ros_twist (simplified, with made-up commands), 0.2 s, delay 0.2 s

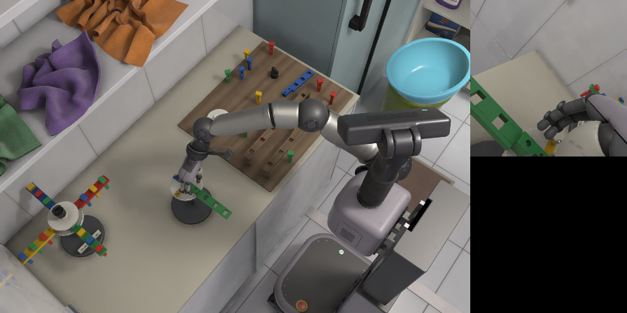R 493 217 987, -3 2 -100, -4 100 2, 28, tips 13 19 105, 20 60 105, 5 59 105, -8 33 54. Base. Camera -22 568 2282, 33 -34 -88, -77 -63 -4

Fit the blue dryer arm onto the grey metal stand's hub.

twist: {linear: {x: -0.001, y: -0.007, z: 0.012}, angular: {x: 0.00, y: 0.00, z: 0.00}}
gripper: {position: 0.028}
thumb: {thumb_x: 0.000, thumb_y: 0.000, thumb_z: 0.000}
index: {index_x: 0.000, index_y: 0.000, index_z: 0.000}
middle: {middle_x: 0.000, middle_y: 0.000, middle_z: 0.000}
ring: {ring_x: 0.000, ring_y: 0.000, ring_z: 0.005}
cmd_vel: {linear: {x: 0.000, y: 0.000}, angular: {z: 0.00}}
